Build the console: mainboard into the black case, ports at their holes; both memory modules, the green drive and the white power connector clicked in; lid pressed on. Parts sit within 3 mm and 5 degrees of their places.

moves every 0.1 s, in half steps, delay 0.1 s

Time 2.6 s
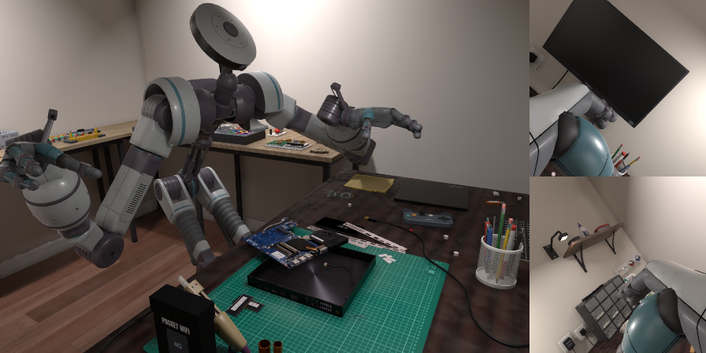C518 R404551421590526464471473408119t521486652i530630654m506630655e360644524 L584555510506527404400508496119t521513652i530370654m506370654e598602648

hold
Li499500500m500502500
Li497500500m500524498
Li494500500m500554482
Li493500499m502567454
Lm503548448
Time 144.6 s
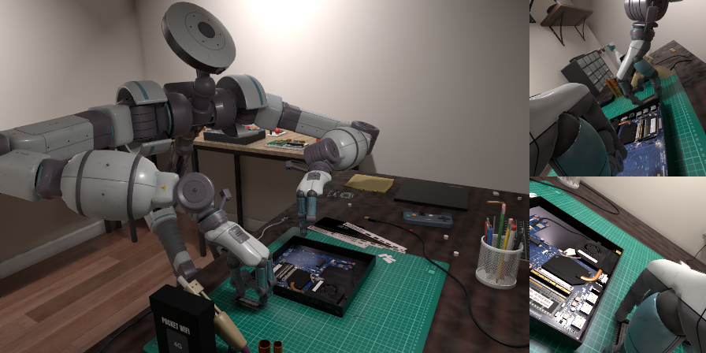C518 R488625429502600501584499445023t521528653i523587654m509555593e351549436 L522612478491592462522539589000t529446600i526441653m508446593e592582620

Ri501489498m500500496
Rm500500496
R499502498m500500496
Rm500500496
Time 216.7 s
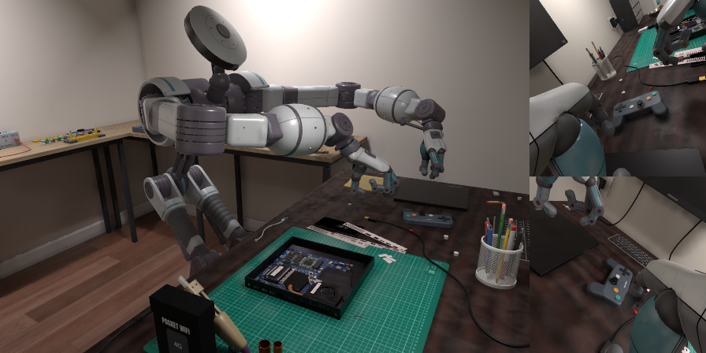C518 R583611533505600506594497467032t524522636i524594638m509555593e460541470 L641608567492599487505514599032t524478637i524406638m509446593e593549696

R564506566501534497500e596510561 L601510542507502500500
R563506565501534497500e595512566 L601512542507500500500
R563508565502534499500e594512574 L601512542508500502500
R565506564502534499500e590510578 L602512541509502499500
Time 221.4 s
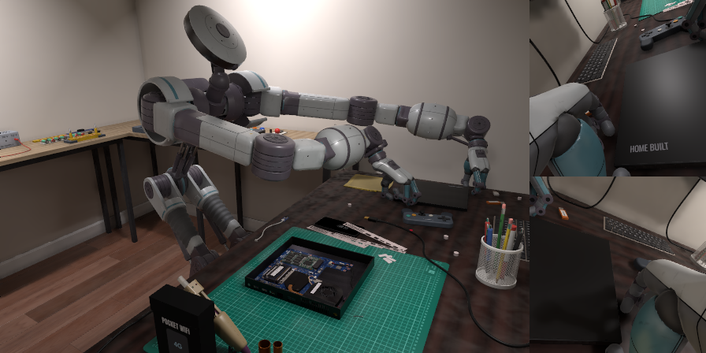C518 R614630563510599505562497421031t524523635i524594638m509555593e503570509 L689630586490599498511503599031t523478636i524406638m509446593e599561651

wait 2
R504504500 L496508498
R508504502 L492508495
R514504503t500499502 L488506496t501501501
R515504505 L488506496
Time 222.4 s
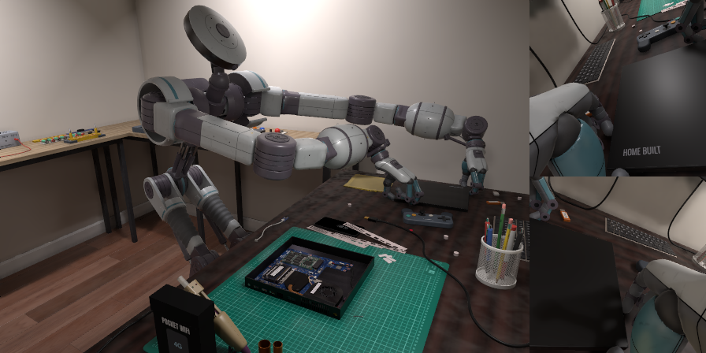C518 R617630564510599505561498421033t521521637i524594638m509555593e504569511 L686630585490599499511502599032t522478636i524405638m509446593e599560657

R512508504t505500500 L490508495t504501501
R513508506t506501500 L489508493t505501501i500501500
Rt507501500 Lt506500501
R516506507497500499500t508501500 L489508490
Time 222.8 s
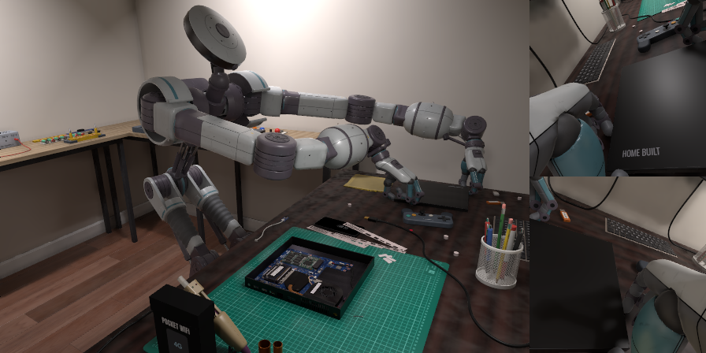C518 R617630564510599505561498421033t520521636i524594638m509555593e504570512 L685630585490599499510502600032t521478636i524406638m509446593e599560659

Rt509501500 Lt507500500
Rt510502500 L488508491
Lt507499500
Rt511502500 Lt508499500
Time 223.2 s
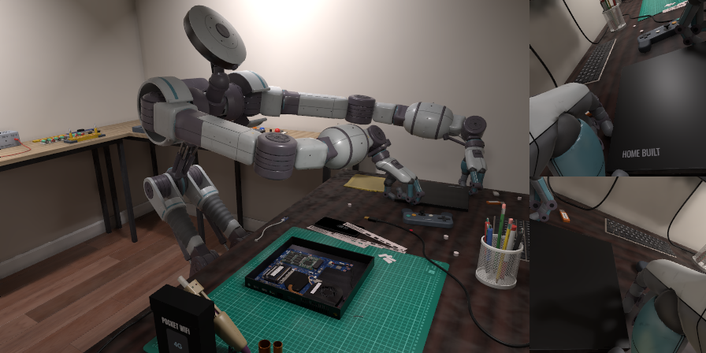C518 R617630564510599504561497421033t520521636i524594638m509555593e505570512 L685630585489599499509502600032t521479636i524406638m509446593e599560659

Rt512502500 L488508488
Rt512503500 Lt508499500
Rt513503500 Lt509499500
L488506488
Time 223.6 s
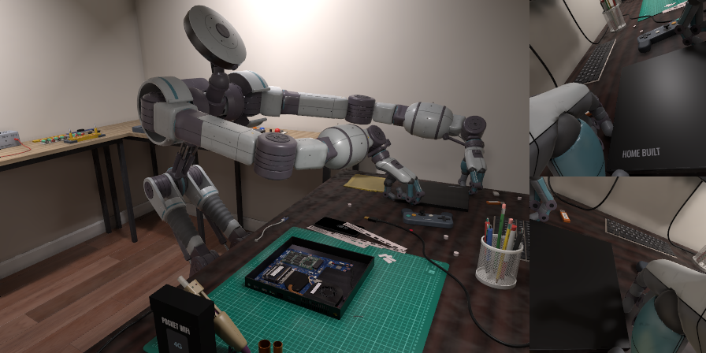C518 R617630564510599504561497421033t521521636i524594638m509555593e504570512 L685630586489599498509503600032t522479636i524406638m509446593e599560659

R514496508t514503499 L488498488t509498500
R514486508t514504499i500501499 L487488487t509498500
R513472506t513504499 L485474488t509498499
R508460505 L482464485
R507448503t512505498 L479454485t509497499
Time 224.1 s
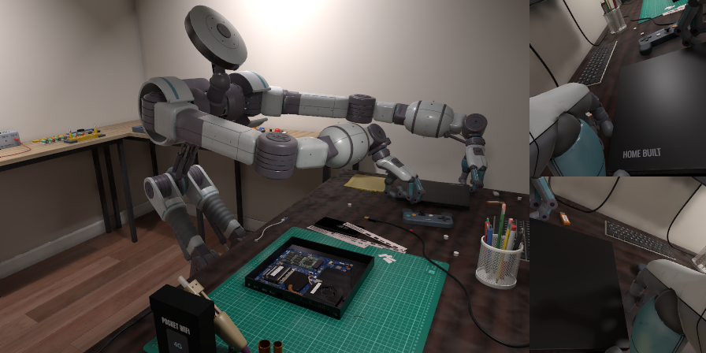C518 R618627563510599504562497421034t523520637i524595637m509555593e504569511 L686627585489599498510503600033t523479637i524406638m509446593e600559660

R506446501e508468502 L477450481t509497499i500500499
R506444501t512506498i500500501e507464500 L479448480
R506442501i500499501e508464502 L477450481t509496498
R504440500e506468501 L477448481
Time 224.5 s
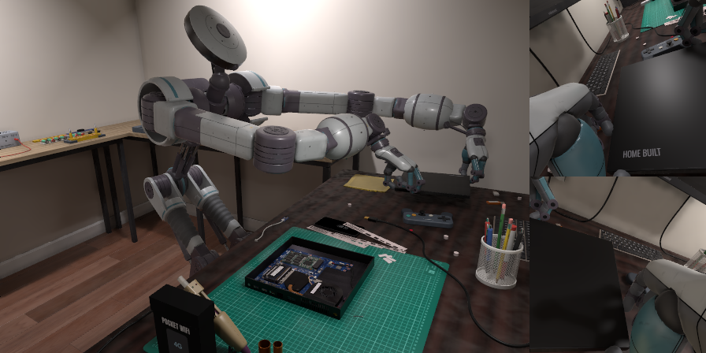C518 R616618562510599504562496421034t524521637i524595638m509555593e504564509 L684617584489599498510503599033t523479637i524406637m509446593e600555663

R504444500e507472503 L477450481
R507462503e510478508 L480466482t509496499
Rt511507498 L483486487
Lt510496499
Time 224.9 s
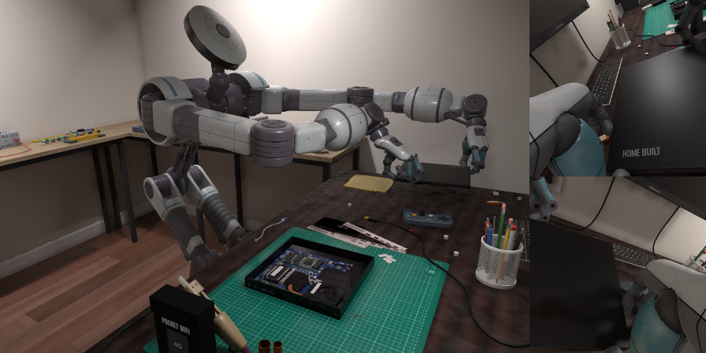C518 R615609561511599504562496421034t524521637i524595638m509555593e503559507 L683609583489599498510503599032t523479636i524405637m509446593e600551665

Ri500499500 Li500501500
hold
Rt511507497 Lt509495499
R510496501501500502500t511508497i500498499 L479500485500500500500
R501496490501498502500 L470502478500498500500
